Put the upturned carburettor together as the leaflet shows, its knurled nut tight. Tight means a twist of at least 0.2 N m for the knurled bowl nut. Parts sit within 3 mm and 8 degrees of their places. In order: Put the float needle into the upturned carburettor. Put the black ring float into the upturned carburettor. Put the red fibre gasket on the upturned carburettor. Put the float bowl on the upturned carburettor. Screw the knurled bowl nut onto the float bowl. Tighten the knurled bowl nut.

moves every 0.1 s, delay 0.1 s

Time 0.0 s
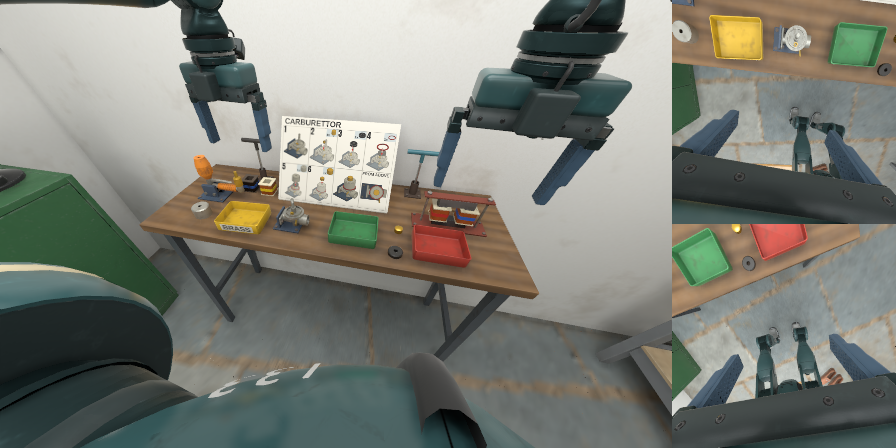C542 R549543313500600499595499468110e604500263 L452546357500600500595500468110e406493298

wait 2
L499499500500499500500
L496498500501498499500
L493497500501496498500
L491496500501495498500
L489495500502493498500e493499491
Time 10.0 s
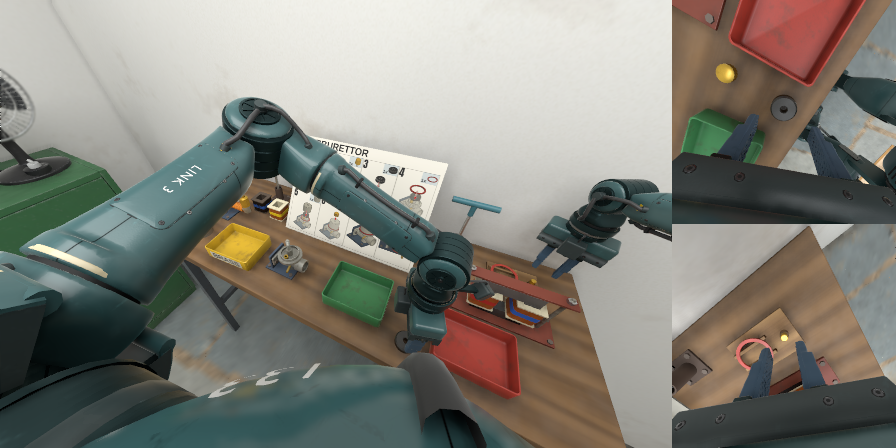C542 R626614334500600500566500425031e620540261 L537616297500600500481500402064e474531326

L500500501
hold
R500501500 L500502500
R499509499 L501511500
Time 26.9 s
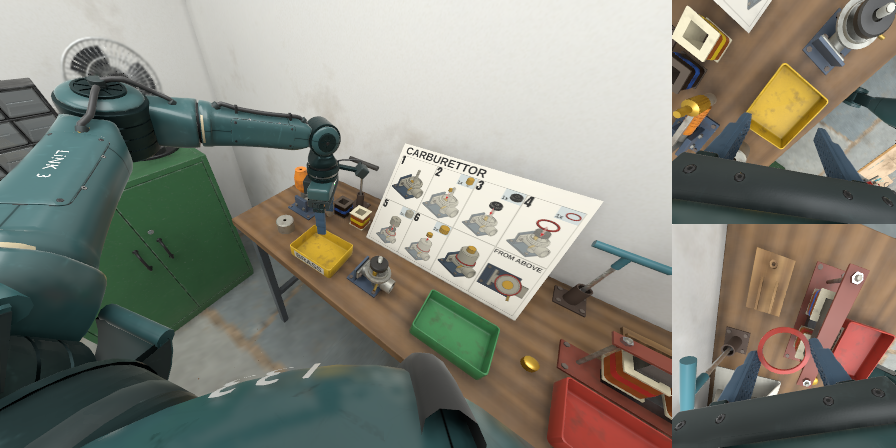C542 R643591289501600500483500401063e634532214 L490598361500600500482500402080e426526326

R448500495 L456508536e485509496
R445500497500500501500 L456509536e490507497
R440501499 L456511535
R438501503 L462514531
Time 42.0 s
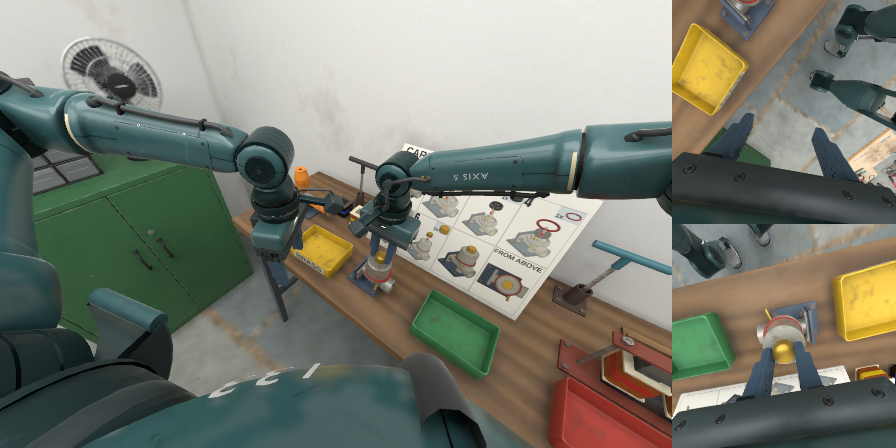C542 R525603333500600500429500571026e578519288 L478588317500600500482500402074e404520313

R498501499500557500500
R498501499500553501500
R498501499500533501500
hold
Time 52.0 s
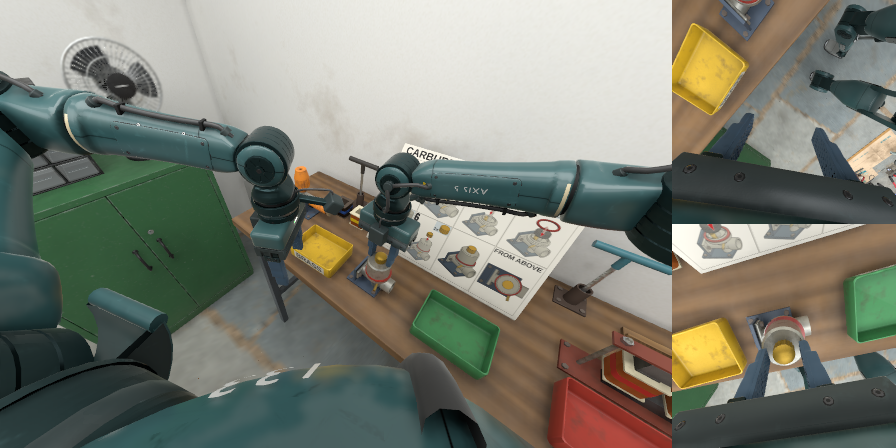C542 R525604332500600500582500443038e584532288 L478588317500600500482500402074e404520313

R500500500500444499500
R500500500500447499500
R500500500500467500500
R500500500500489500500
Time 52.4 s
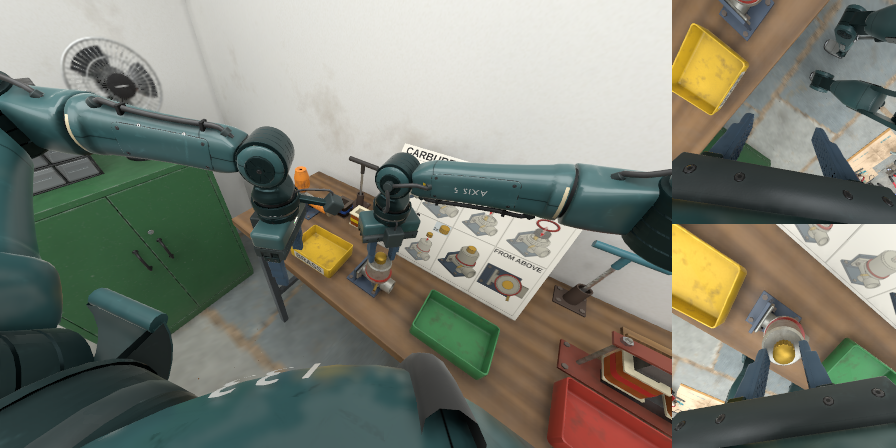C542 R524604332500600500595500530038e585534288 L478588317500600500482500402074e404520313

hold
R500500500500500500500
hold
R500500500500500500482
hold
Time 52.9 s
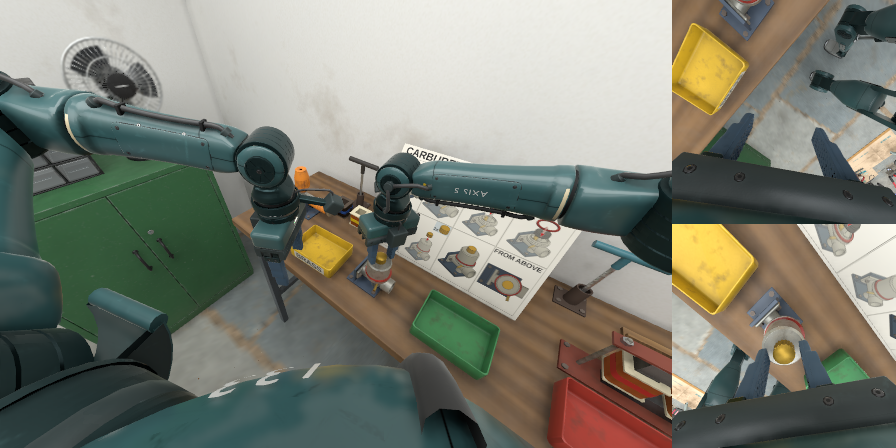C542 R524604332500600500594500534038e585534288 L478588317500600500482500402074e404520313

hold
hold
hold
hold
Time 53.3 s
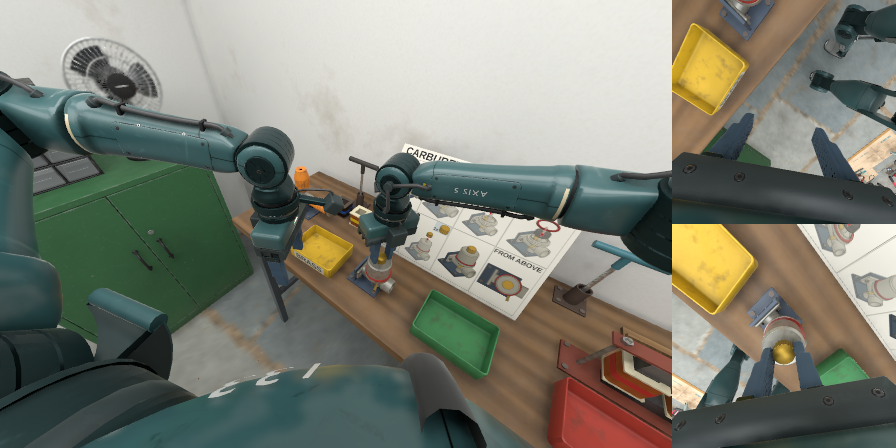C542 R524604332500600500594500534026e585534288 L478588317500600500482500402074e404520313

R500500500500504500500
R500500500500524500500
R500500500500546501500
R500500500500556501500e499494500
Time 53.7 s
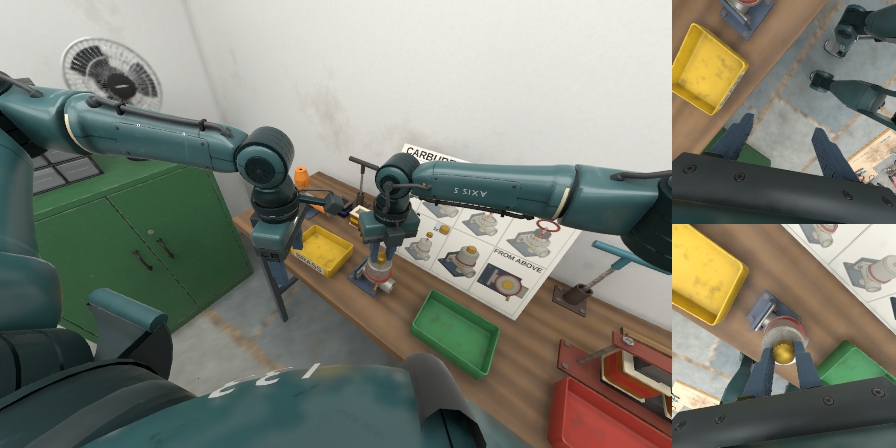C542 R525604332500600500600500499026e585534288 L478588317500600500482500402074e404520313

R500500500500557501500
R500500500500557500500
R500500500500557500500
R500500500500556501500
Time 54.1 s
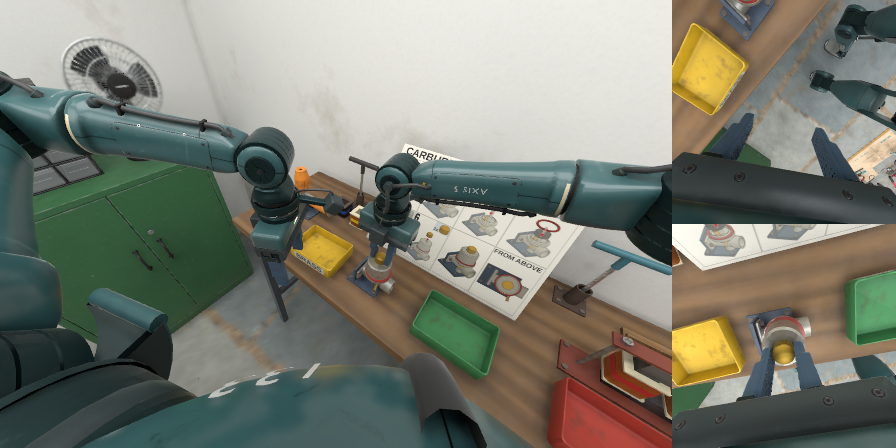C542 R525604333500600500563500422026e584532288 L478588317500600500482500402074e404520313

R500500500500557501500e498493500
R500500500500557500500
R500500500500556500500
R500500500500557500500
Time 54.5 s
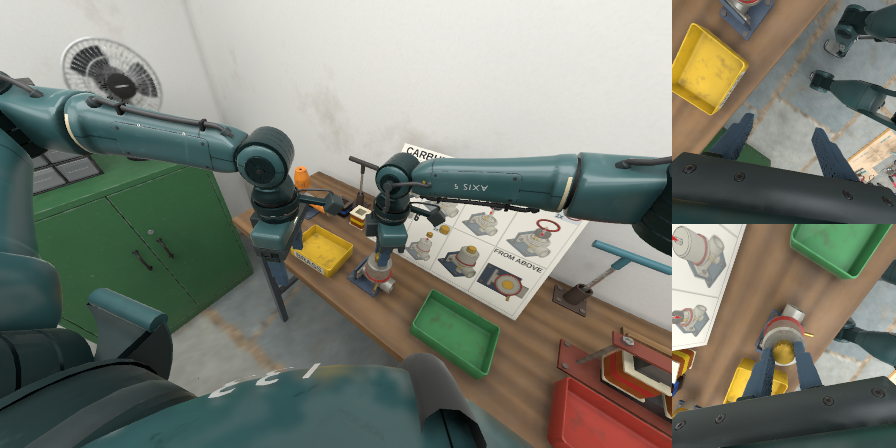C542 R525604333500600500492500400026e583529288 L478588317500600500482500402074e404520313

R500500500500557500500
R500500500500557500500
R499500500500557500500e497491499
R499500500500557500500
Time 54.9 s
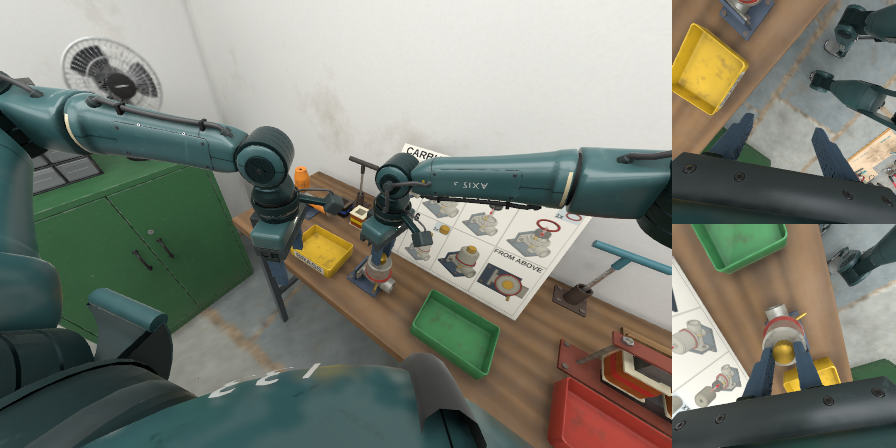C542 R525604333500600500418500442026e582527288 L478588317500600500482500402074e404520313

R499500500500557501500
R499500499500557501500
R499500499500557500500
R499500499500557500500e494489499
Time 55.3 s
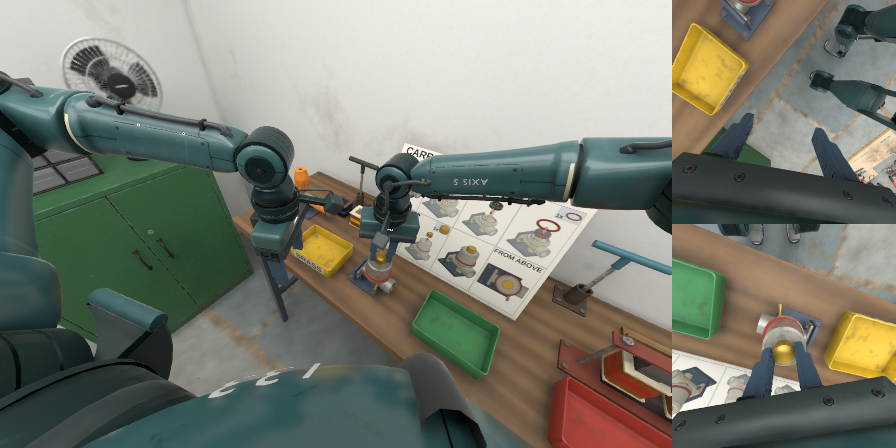C542 R525604333500600500403500525026e581524288 L478588317500600500482500402074e404520313

R499500499500557501500
R499500499500556501500
R499500499500557501500
R498500499500557501500
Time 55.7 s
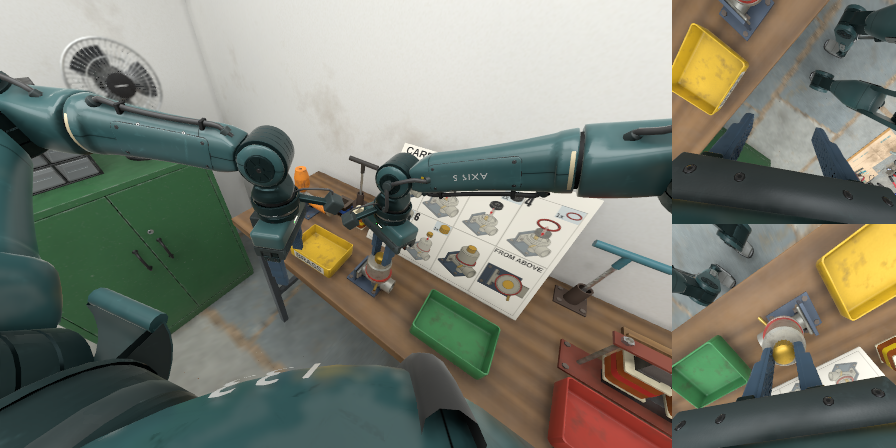C542 R525604333500600500467500594026e578518287 L478588317500600500482500402074e404519313

R498500499499553500500e491488499
R498500499499533500500
hold
R499500499500501501500
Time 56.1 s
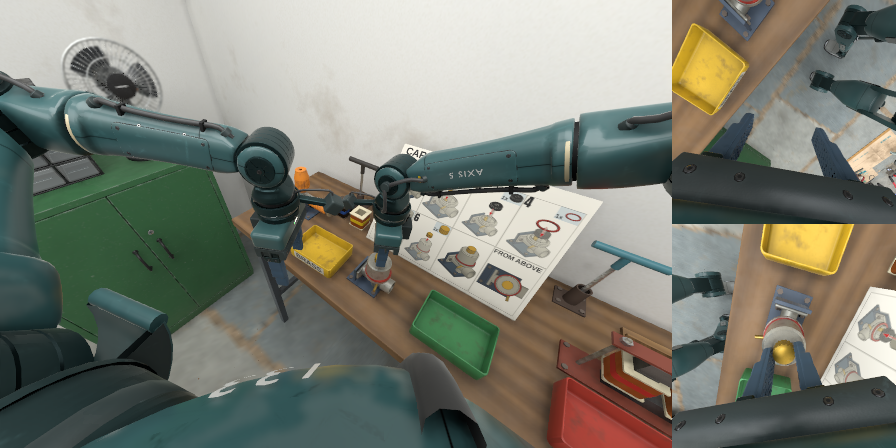C542 R525604333501600500517500598026e575516287 L478588317500600500482500402074e404520313

hold
hold
R498500499500500500512
hold
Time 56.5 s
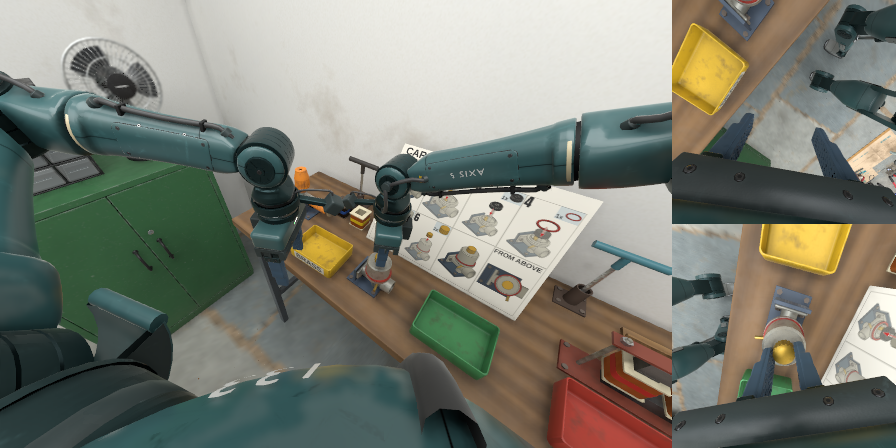C542 R525604333500600500518500598027e575516287 L478588317500600500482500402074e404520313

hold
R501500501
R501500501500496500500
R500500500500477500500
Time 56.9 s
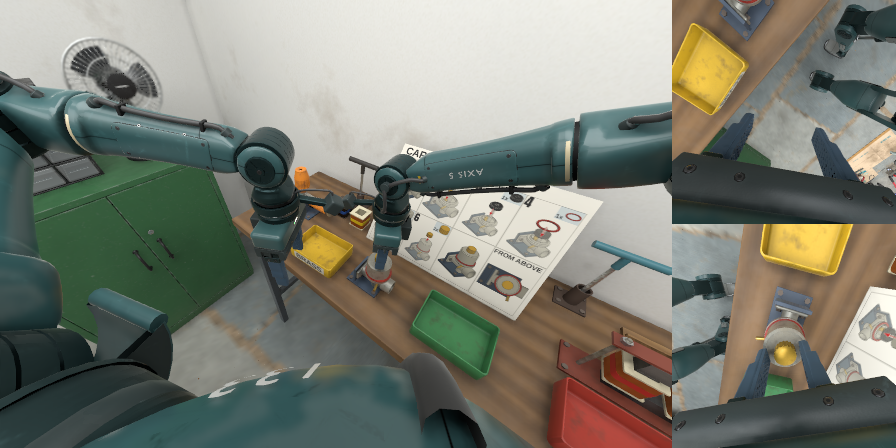C542 R524604333500600500515500599038e575516287 L478588317500600500482500402074e404520313

R500500500500456500500
R501500500500448500500
R501500500500446500500
R500500500500446499500
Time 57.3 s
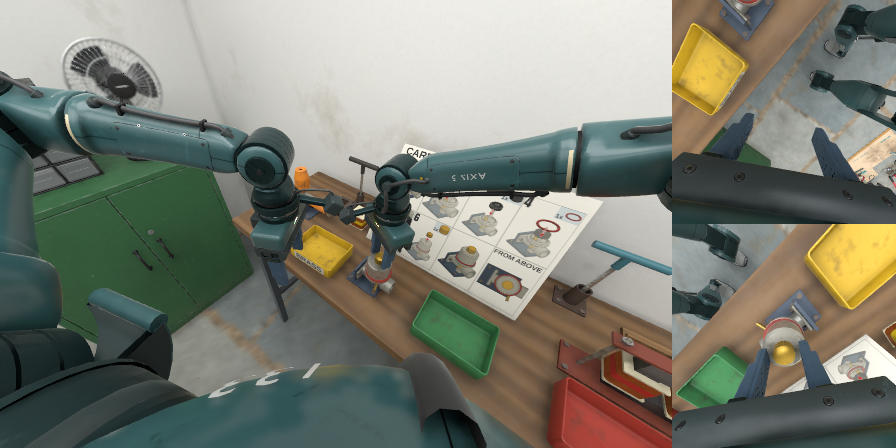C542 R524604332500600500454500589038e578519288 L478588317500600500482500402074e404520313

R500500500500446499500
R500500500500445500500
R500500500500446500500
R501501500500446500500
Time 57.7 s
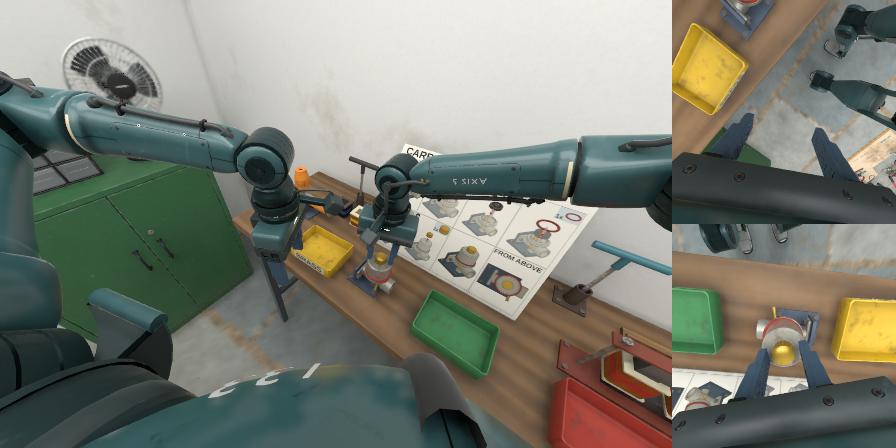C542 R524604332500600500403500525038e580523288 L478588317500600500482500402074e404520313

R500500501500447500500
R500500500500447500500
R500500500501446500500
R500500500500446500500e501503500
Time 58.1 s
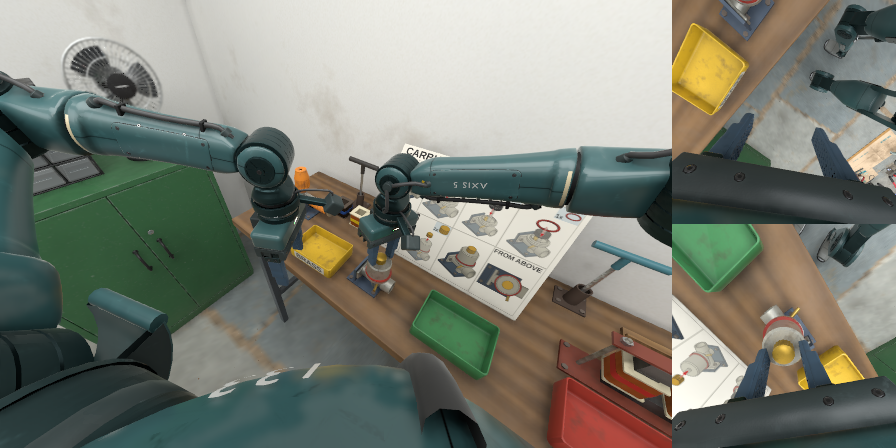C542 R525604332500600500416500446038e582527288 L478588317500600500482500402074e404520313

R500500500500446499500
R500500500500446500500
R500500500500447500500
R501500500500446500500
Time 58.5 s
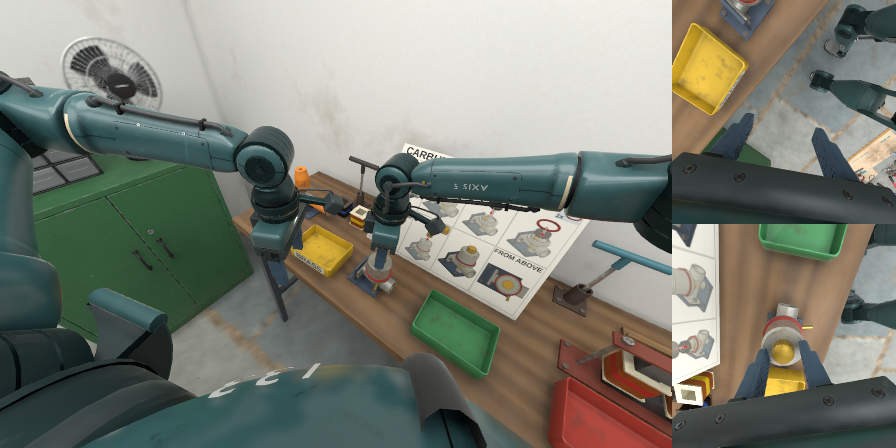C542 R524604332500600500483500402038e583529288 L478588317500600500482500402074e404519313

R500501500500446500500
R500500500500446500500
R500500500500446499500
R500500500500446499500
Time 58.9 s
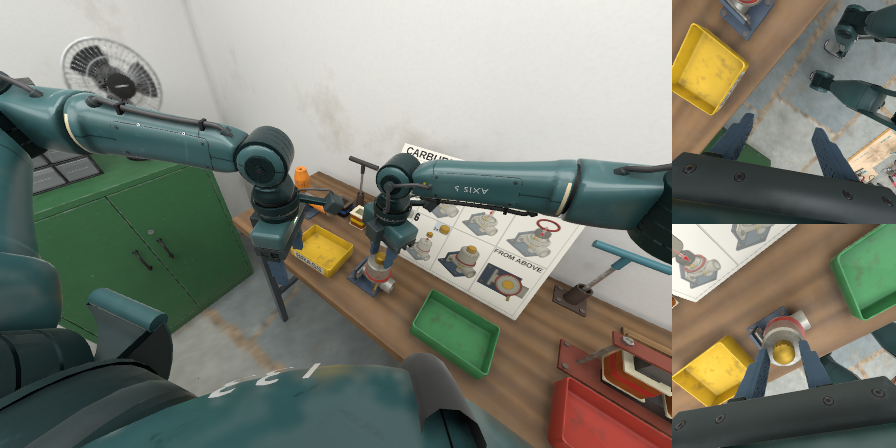C542 R525604332500600500569500428038e584532288 L478588317500600500482500402074e404520313

R500500500500447500500
R500500500500446500500e502501499
R500500500500450500500
R500500500500469500500
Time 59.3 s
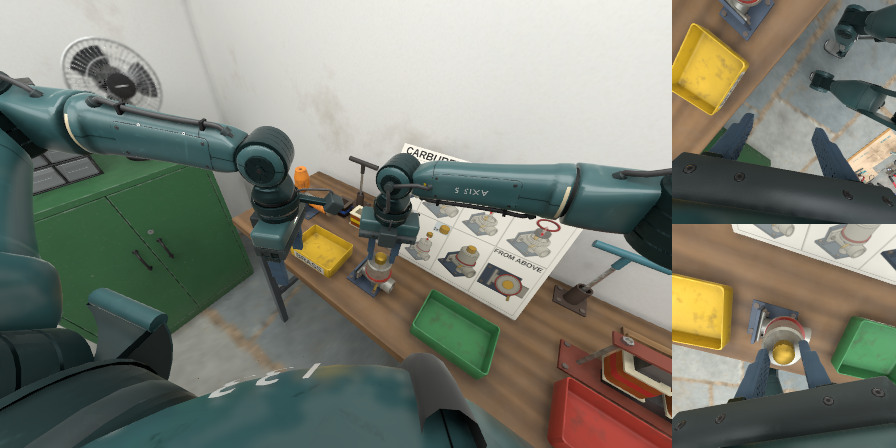C542 R524604333500600500600500491038e584533288 L478588317500600500482500402074e404520313

R500501500500490500500
hold
hold
R500500500500500500478
hold
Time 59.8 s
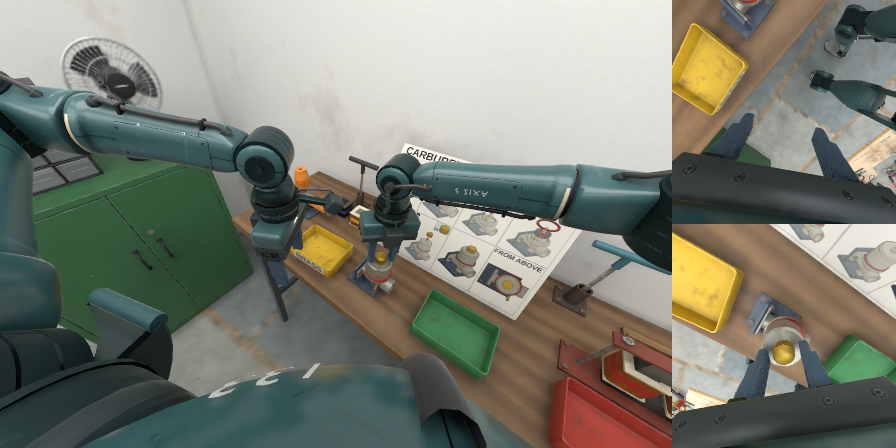C542 R525604333500600500600500509038e585534288 L478588317500600500482500402074e404520313

hold
hold
hold
hold
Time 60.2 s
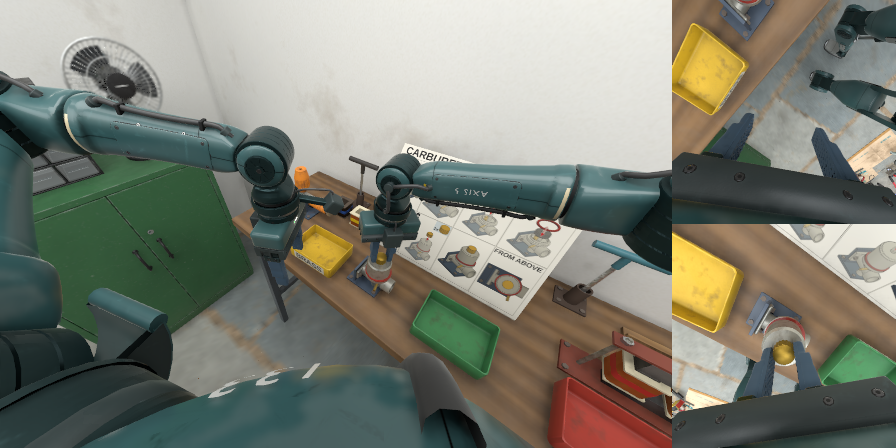C542 R525604332500600500600500509025e585534288 L478588317500600500482500402074e404520313

R500500500500504500500
R500500500500522500500
R500500500500541500500
R500500500500550500500
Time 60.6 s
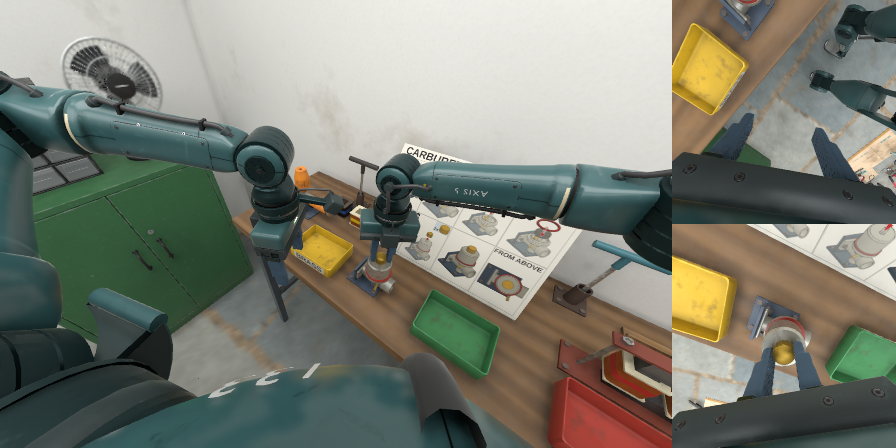C542 R525604333500600500599500485025e585534288 L478588317500600500482500402074e404520313

R500500500500551500500
R500500500500551500500e498493500
R500500500500551501500
R500500500500551501500
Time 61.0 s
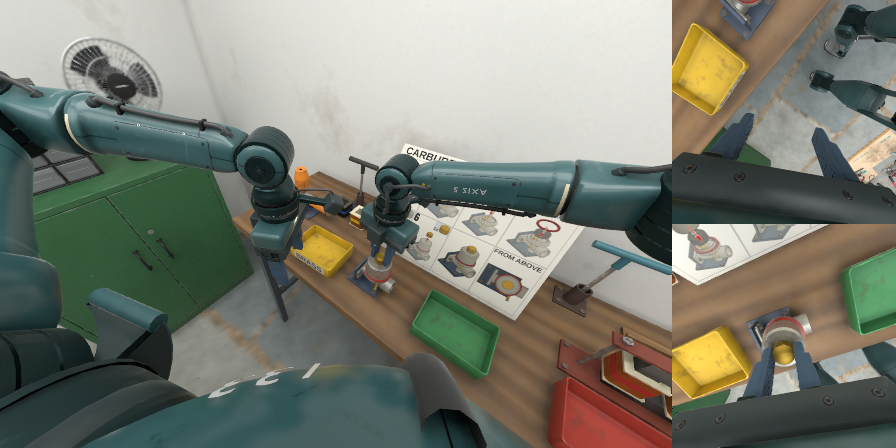C542 R525605333500600500552500414025e584531288 L478588317500600500482500402074e404520313

R500500500500551500500
R500500500500552500500
R500500500500551500500e497493500
R500500500500551500500
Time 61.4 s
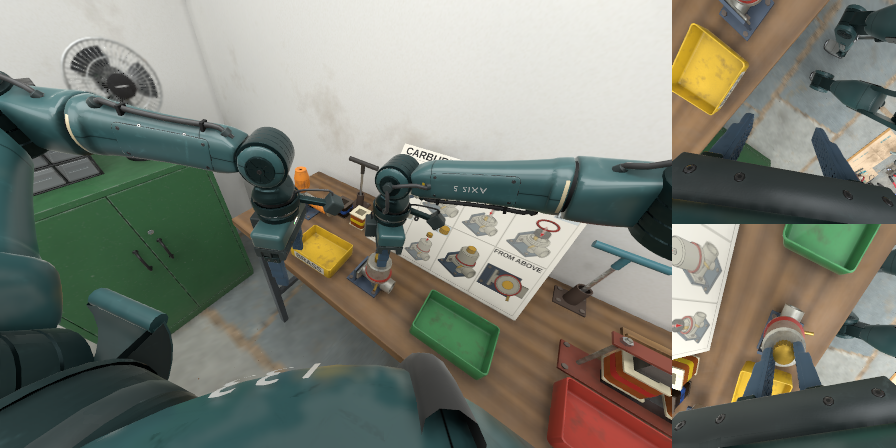C542 R525604333500600500485500401025e583530288 L478588317500600500482500402074e404520313

R500500500500551501500
R500499500500551501500
R499499500500552500500
R499499500500552500500
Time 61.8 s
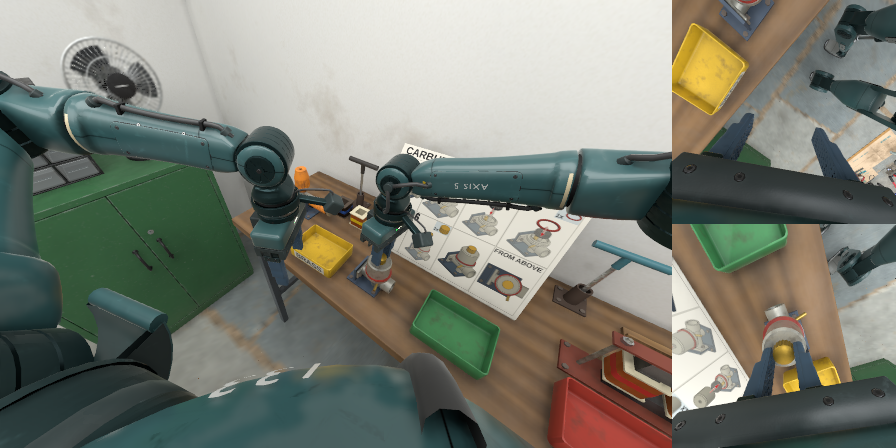C542 R525604333500600500414500449025e582527288 L478588317500600500482500402074e404519313

R499499500500550500500e497491499
R499499499500546500500
R499499499500539500500
R499499499500523500500
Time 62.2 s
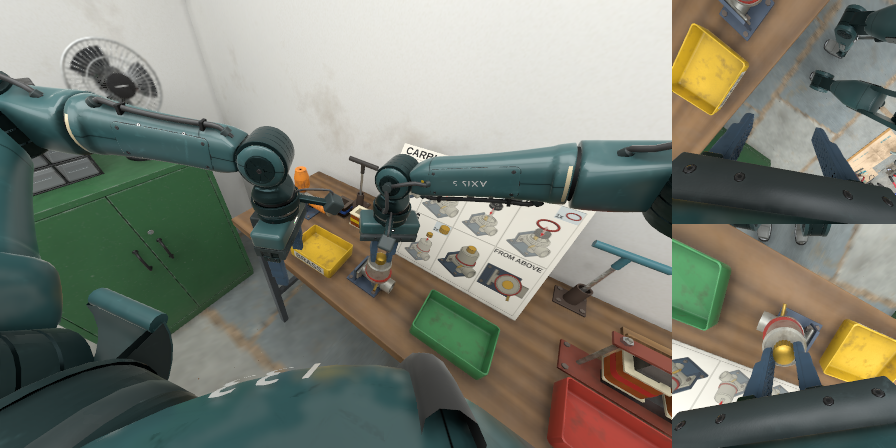C542 R525605333500600500400500509025e581525288 L478588317500600500482500402074e404519313

hold
R499499500500501501500
hold
R499499500500504500500
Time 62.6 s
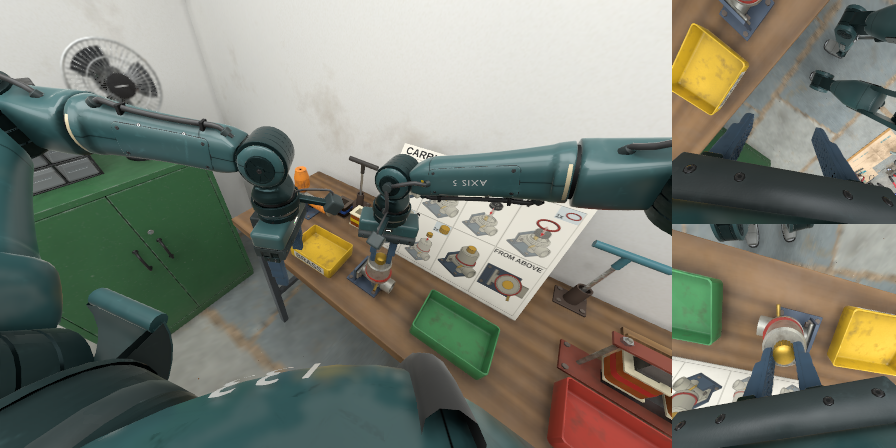C542 R525605333500600500403500522025e581524288 L478588317500600500482500402074e404520313

R499499499500523500500
R499499499500540501500
R499499500500529501500
R499499500500511500500
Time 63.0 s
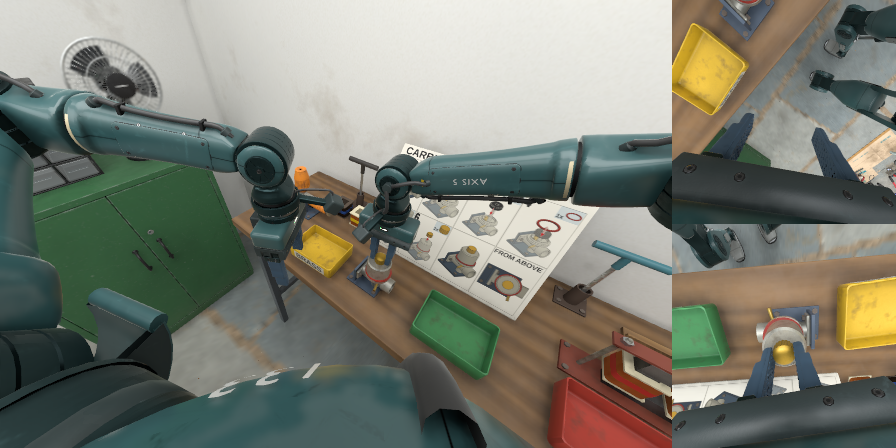C542 R525605333500600500419500559025e580523288 L478588317500600500482500402074e404520313

R499499500500502500500
hold
R499499500500504500500
R499499499500523501500e496493500
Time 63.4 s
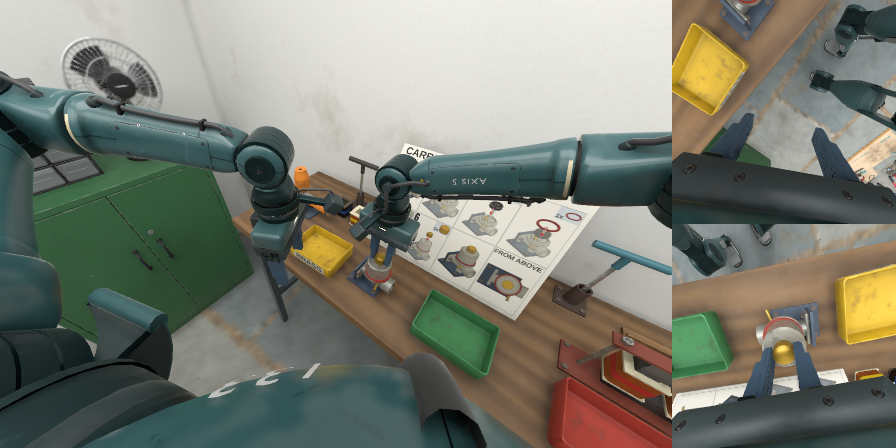C542 R525605333500600500421500561025e580522288 L478588317500600500482500402074e404520313

R499499499500540501500
R499499500500529500500
R499499500500511500500
hold
